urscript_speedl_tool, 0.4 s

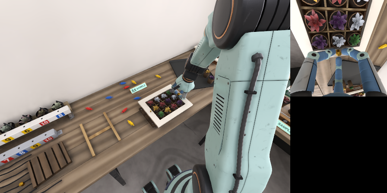R 194 592 498, -5 98 20, -7 -20 98, 19, tips 0 -17 146, 15 9 146, -15 9 146. Base. Camera 657, 0 78 63, 100 0 0

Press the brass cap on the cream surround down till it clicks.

speedl(in_tool([0.003, 0.009, -0.026, 0.46, -0.06, 0.00]), a=5)
rq_move(219)
set_thumb([0.000, -0.003, 0.000])
set_index([0.000, 0.000, 0.000])
set_middle([0.000, 0.000, 0.000])
set_base([0.000, 0.000, 0.000])
